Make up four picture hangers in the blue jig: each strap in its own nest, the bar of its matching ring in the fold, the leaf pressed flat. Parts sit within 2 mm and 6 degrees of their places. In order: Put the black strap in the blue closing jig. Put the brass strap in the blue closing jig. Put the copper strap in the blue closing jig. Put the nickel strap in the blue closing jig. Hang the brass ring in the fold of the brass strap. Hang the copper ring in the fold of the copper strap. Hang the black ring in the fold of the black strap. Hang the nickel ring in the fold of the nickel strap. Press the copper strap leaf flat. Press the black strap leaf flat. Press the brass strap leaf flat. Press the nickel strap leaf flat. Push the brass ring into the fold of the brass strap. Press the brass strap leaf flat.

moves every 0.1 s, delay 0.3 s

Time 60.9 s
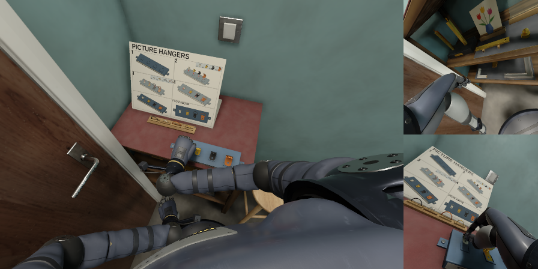C557 R481660346508576564532437570000t515543624i517553625m506545563r490543556l478542551e548625297 L467725288500600500536500407096t515512623i521394624m504394625r487393622l472396602e417623248 E479557

R499501495499500500500t503510497
R498501495498500501500
R498501494497500501500
R499500495496500501500
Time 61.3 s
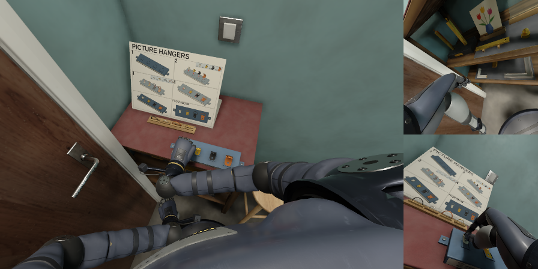C557 R481660344508576565532437570000t515543624i517554625m506545563r490543556l478542551e548625296 L467725288500600500536500407096t515512623i521394624m504394625r487393622l472396602e417623248 E479557

R499500498494500502500
R500501501491500503500
R501501503489500503500
R501501502493500502500
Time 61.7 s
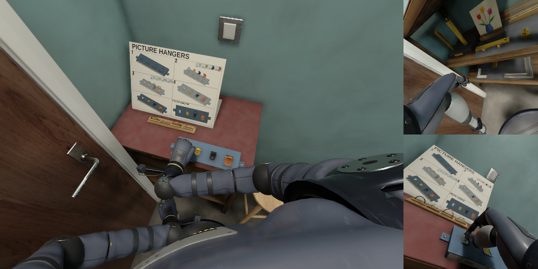C557 R480660342507579561534441573000t516543624i517554625m506545563r490543556l478542551e548626295 L467725288500600500536500407096t515512623i521394624m504394625r487393622l472396602e417623248 E479557

Rt501507498i501491497
Rt500502499i500497499
Rt500499500i500501500
Rt500498500i500502500
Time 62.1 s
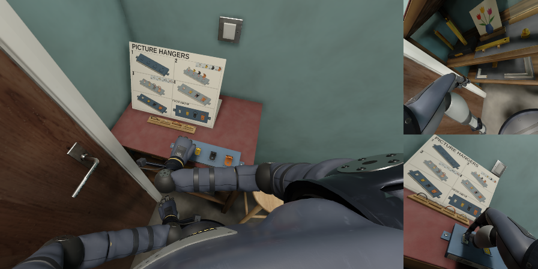C557 R480661342504586551536451580000t516543624i516554625m506545563r490543556l478542551e550626295 L467725288500600500536500407096t515512623i521394624m504394625r487393622l472396602e417623248 E478557

Rt500497500i500503500
Rt501496500i500504500
Rt500493500i499506500m500498503r500498504l500499504
Rt499493500i499503500m500497505r500499503l500499503
Rt499492501m500500506r500498507l501498506
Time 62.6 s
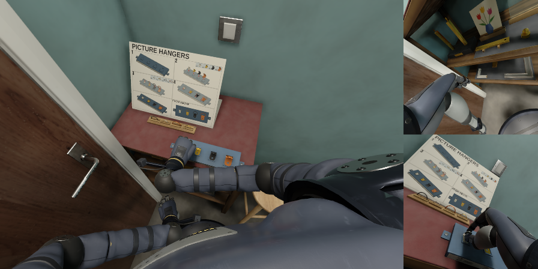C557 R480661342504586551535451580000t515540624i516557626m506545563r490543556l478542551e550626295 L467725288500600500536500407096t515512623i521394624m504394625r487393622l472396602e417623248 E479557

Rt499493501m500500504r500499504l501499503
Rt499493501r500500504l500500503
Rt499492501m500500502r500500502l500500502
Rm500500502r500500502l501499502
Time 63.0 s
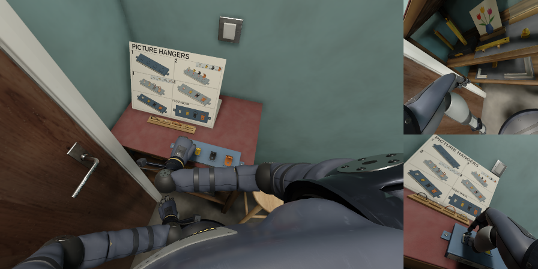C557 R480661342504586551535451579000t516536623i515561626m507543568r490542560l478540555e550626295 L467725288500600500536500407096t515512623i521394624m504394625r487393622l472396602e417623248 E479557

Rt499492502m500500502l501500501
Rm500500502r500500501l501500501
R500500499499500500500m500500502r500499501
R500493495t499492502m500500502
R500485492498500500500r500499501
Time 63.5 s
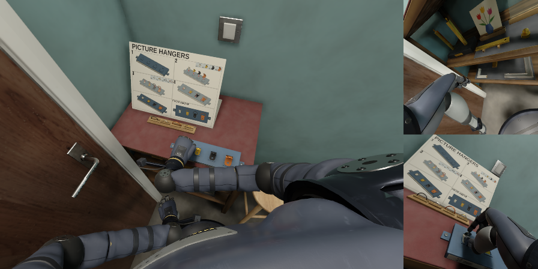C557 R480661343504586552536451579003t515534623i515561626m507543571r490541565l479539559e550626295 L467725288500600500536500407096t515512623i521394624m504394625r487393622l472396602e417623248 E479557

R501481501493500500500t500499501
R502482515486499501500t500504500e504498504
R504486530483498501500t501506499
R506490539483497501500
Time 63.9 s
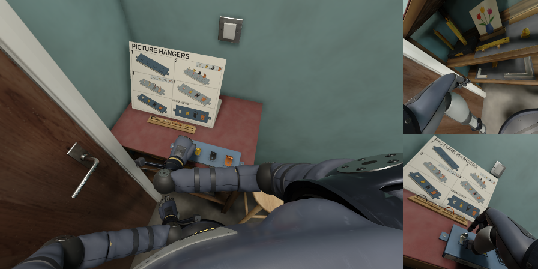C557 R480656340503587549535453581010t514527625i515561626m507543574r490540566l479539559e550626295 L467725288500600500536500407096t515512623i521394624m504394625r487393622l472396602e417623248 E479557

R506493544483497501500
R506497544483497501500
R506502539483498501500
R505507532484498501500
